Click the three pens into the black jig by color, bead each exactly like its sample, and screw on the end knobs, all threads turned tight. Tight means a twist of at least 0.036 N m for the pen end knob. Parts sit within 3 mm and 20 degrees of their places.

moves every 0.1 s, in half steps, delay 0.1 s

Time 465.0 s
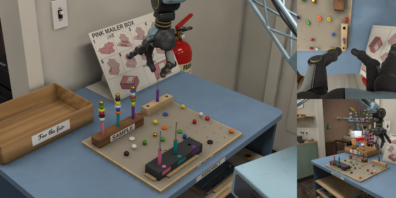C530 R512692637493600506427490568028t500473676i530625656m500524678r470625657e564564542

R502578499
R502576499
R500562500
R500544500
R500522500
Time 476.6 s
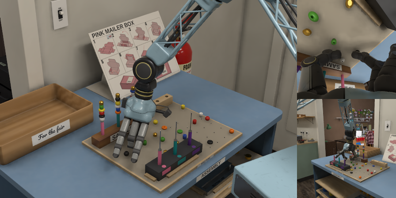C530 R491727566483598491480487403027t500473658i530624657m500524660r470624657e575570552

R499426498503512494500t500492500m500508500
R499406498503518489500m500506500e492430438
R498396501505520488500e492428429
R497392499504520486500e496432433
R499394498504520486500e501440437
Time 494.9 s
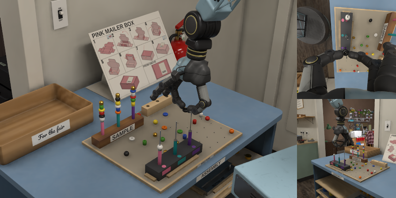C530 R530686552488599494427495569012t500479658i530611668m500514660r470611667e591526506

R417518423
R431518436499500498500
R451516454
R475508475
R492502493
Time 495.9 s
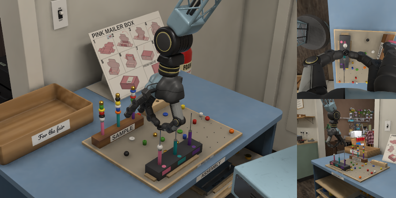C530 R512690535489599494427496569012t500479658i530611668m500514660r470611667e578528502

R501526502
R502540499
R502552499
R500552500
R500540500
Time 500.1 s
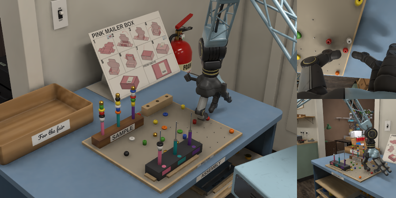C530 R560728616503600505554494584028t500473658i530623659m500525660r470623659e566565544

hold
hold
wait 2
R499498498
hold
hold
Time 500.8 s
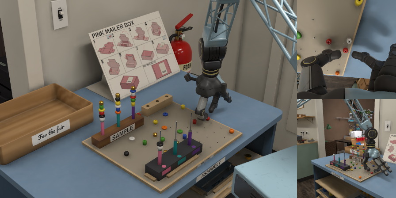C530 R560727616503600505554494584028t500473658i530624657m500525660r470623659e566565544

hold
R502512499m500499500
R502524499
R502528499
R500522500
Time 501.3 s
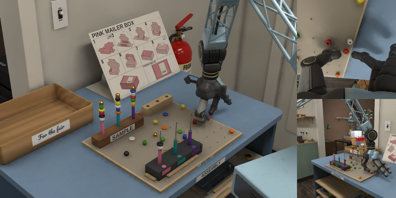C530 R560730616503600505554494584027t500473658i530624657m500524660r470623659e566566545

R500514500
hold
hold
Rt500501500m500498500r500502498
Rt500505500m500495500
Rm500495500
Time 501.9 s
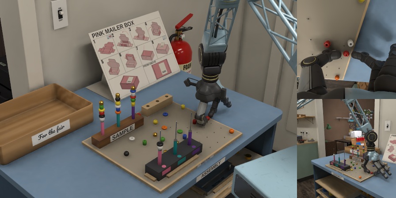C530 R560733615503600505554494584026t500474658i530624657m500523660r470622659e566568547

R501500502m500495500
Rt500503500m500495500
Rt500503500m500495500
Rt500503500m500495500
Rt500499500m500499500
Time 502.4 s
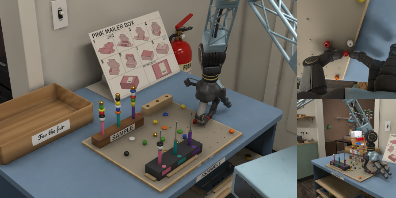C530 R560733616503600505554494584014t500478658i530624657m500516661r470622660e566568547

Rt500500499i500497502m500497498r500502499
Ri500494505r500499501
Rt500502499i500494505m500496498r500497502
R499496498i500495504m500497499r500495504
R500492500i500494504
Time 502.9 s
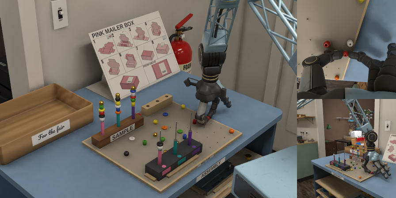C530 R560733616503600505554494584013t500478657i530620661m500515660r470621660e566568547

R500484500i500494504r500494504
R500480500t500503499
R500478500i500497502r500495503
R500480500i500498502r500497502
R500486500
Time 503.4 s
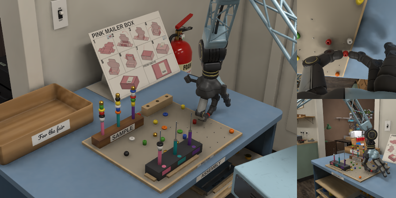C530 R560728616503600505554494584013t500479658i530613666m500515660r470612666e566566545

hold
R500500500
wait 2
Ri500499501
R493486488500494500500
R481462467500482500500
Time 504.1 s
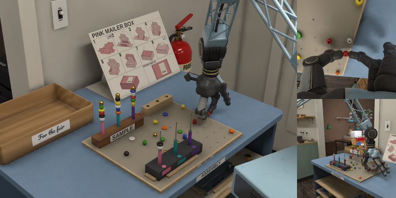C530 R560727616503600505554494584012t500479658i530611667m500515660r470611667e566565544

R467436445498468501500
R457420428498458501500
R453414421498454501500
R454412418497454499500
R451412417496454500500
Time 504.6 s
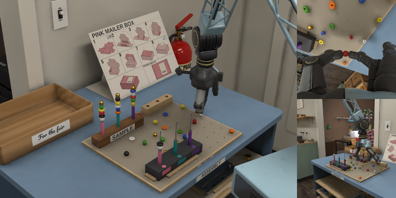C530 R552711602501600505528494596012t500479658i530611668m500515660r470611667e569549531

R452412419496454500500
R451416417496454500500
R448424412497452499500
R441444405496450498500
R437466398496450498500
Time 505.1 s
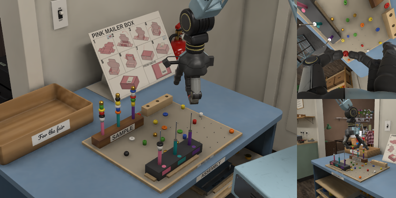C530 R537688577499600504482496598012t500479658i530611668m500515660r470611667e576533510

R434488392495452498500
R434504392496452500500
R434514392497454499500
R436520391497454499500
R440518403497460499500
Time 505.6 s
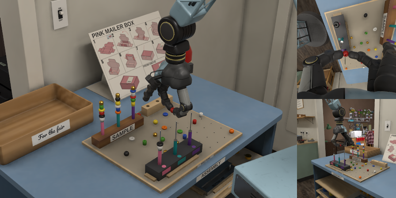C530 R521687550500600502442498582012t500479658i530611668m500515660r470611667e575528499

R454518423497468499500
R471514450498480501500
R487508477498490501500
hold
hold
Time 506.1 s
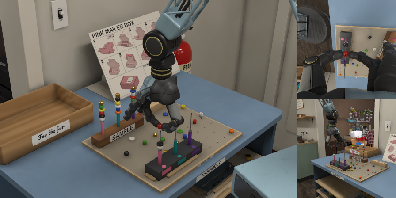C530 R512690535500600501427499568012t500479658i530611668m500515660r470611667e570528495

hold
hold
hold
R501500502
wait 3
R500508500
R500518500
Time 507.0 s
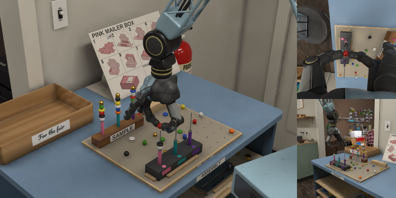C530 R512690535500600500427499568012t500479658i530611668m500515660r470611667e570529496

R501532502
R501542502
R502550499
R500550500
R500532500
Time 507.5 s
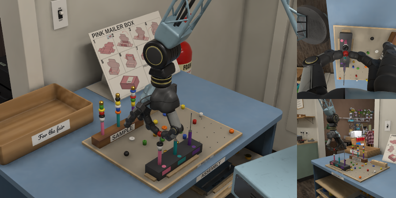C530 R512698535500600500427500568012t500479658i530611668m500515660r470611667e565533500

hold
hold
hold
hold
R500502500t500501500m500498500
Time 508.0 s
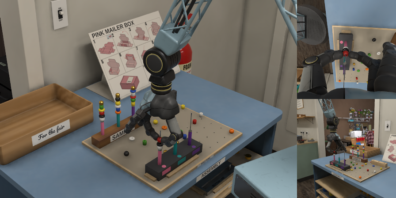C530 R512703535500600500427499568012t500479658i530611668m500515660r470611667e563535502

Rt500501500m500500501
R500500500t500499500m500501500
R500496500
R502490499t500498499m500501499
R503480501t500497500i500502498m500504500r500502498
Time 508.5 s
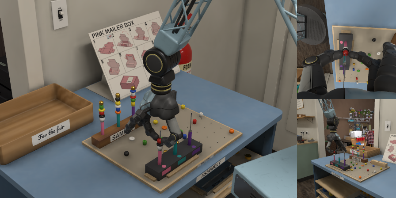C530 R512703535500600500427499568014t500478658i530611668m500515661r470611667e563535502

R510464513500496500500t500494500i500508494m500508500r500508494
R520450528500492500500t500493500i500511492m500509500r500511492
R542452554501484502500t500496500i500510492r500510493
R561462578501478502500i500507495r500507495
R570468591501474502500
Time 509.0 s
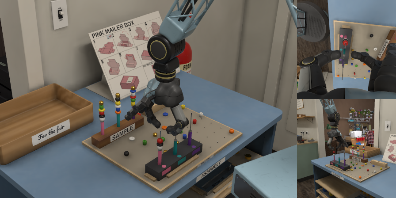C530 R516694541499600501423499563029t500472657i530621661m500524660r470621660e571530500

R569470594501474502500i500503498
R571484593501472502500r500500499
R568506592501470502500i500501499r500501499
R563544582501470502500r500502498
R549574566501472502500r500505496
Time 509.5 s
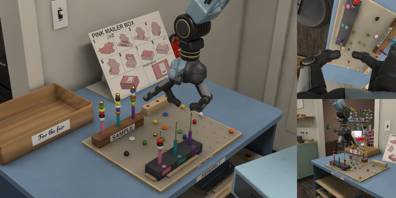C530 R534689565497600501409497542030t500472657i530624657m500525660r470622660e586529511

R536600546501474502500r500504497
R523610533501476502500r500502498
R515612519502480503500
R508608509504484502500
R503588501503488501500r500502498
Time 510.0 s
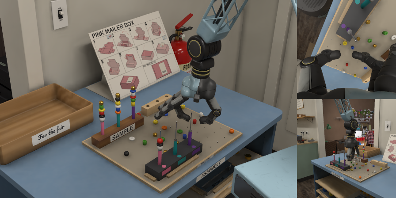C530 R543713577495600500402495520030t500472657i530625657m500525660r470624658e586544533

R499560498502492499500
R499530498
R502510499501498502500
hold
R500498500
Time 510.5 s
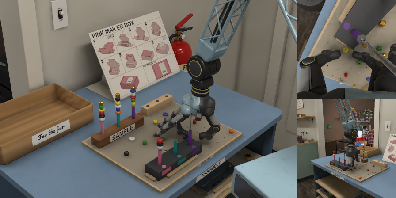C530 R543727577494600500401494514030t500472657i530625657m500525660r470623659e582553541

hold
hold
hold
R499500498
hold
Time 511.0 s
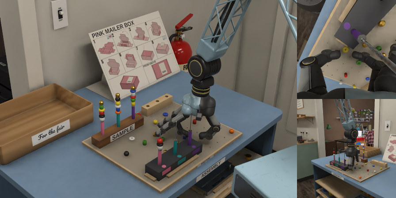C530 R543727577494600501401494513030t500472657i530625657m500525660r470623659e582553541

hold
hold
R503510501
R502522499
R500528500
R498524501
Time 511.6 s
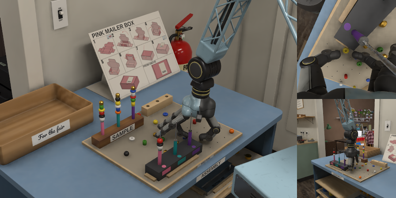C530 R543729577494600500401494513030t500472657i530625657m500525660r470623659e581555543

R500514500
hold
Rt500500503
hold
Rt500500503m500498500r500502498
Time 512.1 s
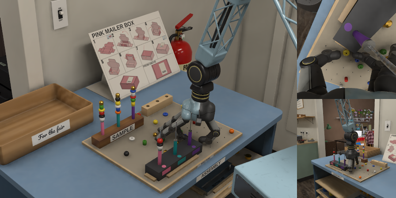C530 R544732577494600501401494514029t500473656i530625657m500525660r470623659e580556544

Rt500503502m500495500
Rm500495500
Rm500495500
Rt500502502m500495500
Rm500495500
Rt500502502m500495500
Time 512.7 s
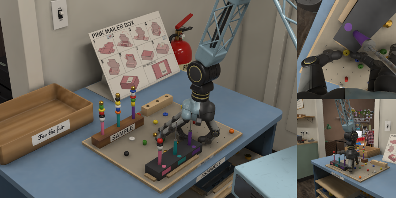C530 R544732577494600501401494514020t500476656i530625657m500519660r470622660e580556544

Rt500503502m500495500
Rt500503501m500495500
Rt500503501m500495500
Rt500499501m500499499
Rt500500501i500496503m500497497r500500499
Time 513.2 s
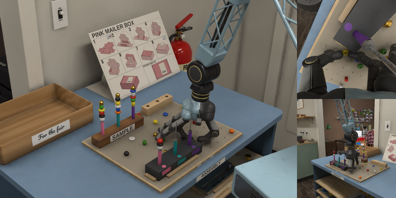C530 R544732577495600501401494514012t500478657i530625657m500514661r470622660e580556543

R497504499i500493506r500498501
R497500499t500502501i500493506m500496498r500497502
R498496501i500494505r500499501
R498490501t500502500i500493505
R500482500
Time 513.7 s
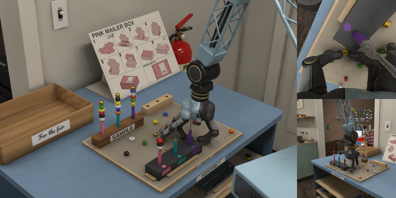C530 R543731577494600501401494513012t500478658i530618663m500513660r470614666e580556543

R500478500i500495503m500497499r500501499
R500480500
R500488500
Ri500499501r500499501
Rr500498502
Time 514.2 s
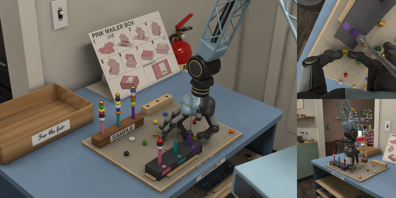C530 R543727577494600501401494513012t500478658i530611667m500513660r470616664e582553541

hold
Rr500501499
hold
hold
R502500499t500503498r500499501
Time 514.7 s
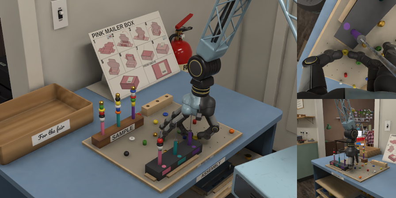C530 R543727577494600501401494513012t500478658i530610668m500513660r470616664e582553541

hold
hold
Rt500502499m500497499r500501499
hold
R500484500500502500500
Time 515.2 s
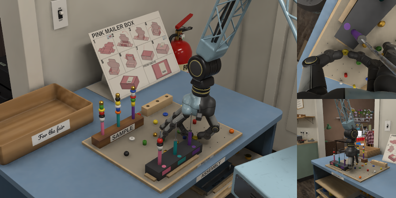C530 R543727577494600501401494513012t500478658i530610668m500513661r470615665e582553541

R500456500500506500500
R500424500500510500500
R500400500499514498500
R495388496499518498500
R490386487499520498500
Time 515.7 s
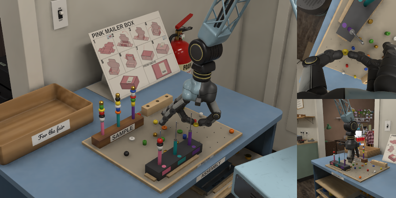C530 R543710577494600501403494522012t500478658i530610668m500513661r470613666e587544533

R480394472499522498500
R465404455498524497500
R450428436498526497500
R438456420498528497500
R432484412499528498500
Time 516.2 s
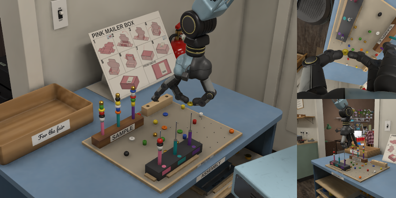C530 R535686566496600502409496542012t500478658i530610668m500513661r470613666e589529511

R429502411499528498500
R430512409497526499500
R433516409496524498500
R441518421497522499500
R451518438499518498500
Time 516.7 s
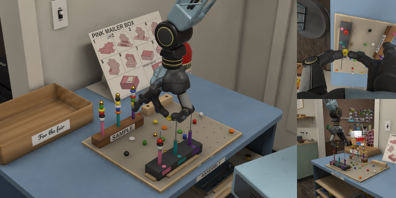C530 R517688543499600501422498562012t500478658i530610668m500513661r470613666e577527500

R471514461500512500500
R488506484
hold
hold
R500500500
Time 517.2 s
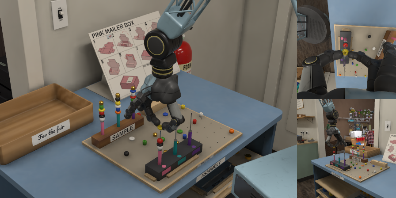C530 R512690536499600501427498568012t500478658i530610668m500513661r470613666e571528496

hold
R500506500
R498514501
R498522501
R500526500
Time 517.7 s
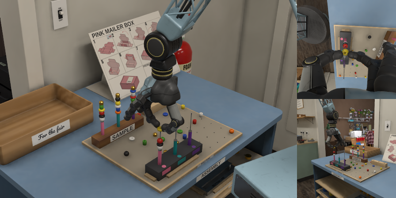C530 R512691536499600501427498568012t500478658i530610668m500513661r470613666e571529497

R502532499
R500536500
R500524500
hold
hold
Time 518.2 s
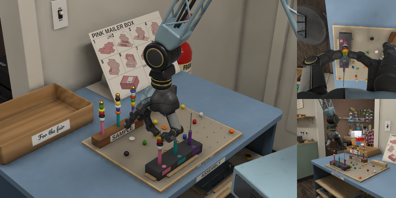C530 R512699536499600501427499568012t500478658i530610668m500513661r470613666e566532500

hold
R500502500m500498499r500502498
R500502500t500501500m500499500r500501499
Rt500499500m500501500r500501500
R501496502
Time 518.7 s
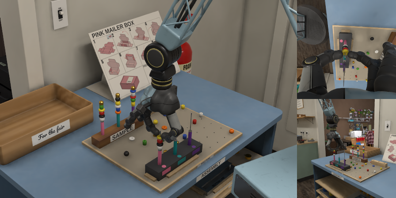C530 R512699536499600501427498568012t500478658i530610668m500513661r470611668e566532500

R500488500t500498500m500502500
R500478500500502500500t500497500i500505497m500505500r500505496
R499460503500510500500t500494500i500509493m500509499r500508494
R497444511501522502500t500494500i500511492m500510499r500509493
R489442541502538503500t500496500i500509493r500507494
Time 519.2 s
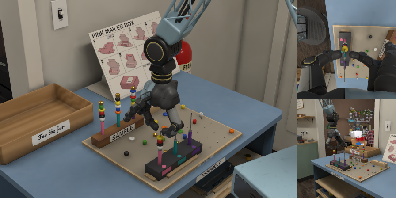C530 R512693536499600501430498571022t500474658i530616664m500519660r470618663e569530498

R479460572504552502500t500499500i500506495r500504496
R472498592504562502500t500501500m500501500
R471536595505564502500t500502500i500501499r500505496
R475566581507562501500i500504496r500505496
R478586567507560501500
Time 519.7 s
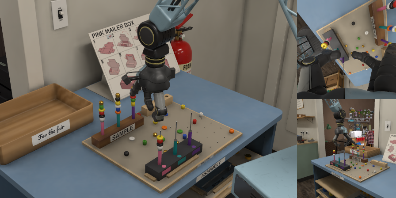C530 R507689553498600505467495594029t500472658i530621660m500525660r470620661e565532499

R483598556507560501500i500504496
R486602552507558501500i500504496
R487604546509554500500
R485600543509550500500
R490584531507538501500
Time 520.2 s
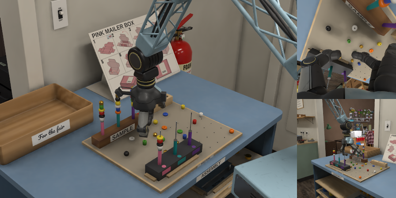C530 R502713568503600509519490598028t500473658i530622660m500525660r470625657e543551507

R494564522504524500500
R499536510503512501500
hold
hold
hold
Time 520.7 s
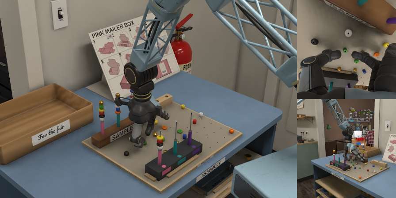C530 R500727574505599511539487591028t500473658i530622660m500525660r470625657e533563510

R500510500t500501500i500503497m500498500
R499522498m500498499r500499500
R502526499t500505498i500500499m500492497r500497503
R502524499t500500499i500503497m500499500r500500499
Rt500504498i500502498m500494498r500498502
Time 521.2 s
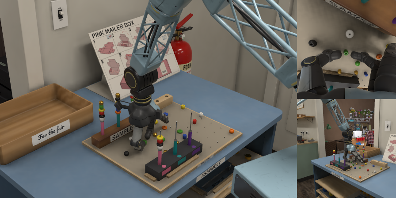C530 R501731573505599512539487591021t500475657i530620662m500520658r470624658e531565511

R500504500t500500501i500503497m500502502r500501499
Ri500503497r500503497
Ri500503497
Rt500501501i500507494m500499501
Rt500504501m500495500
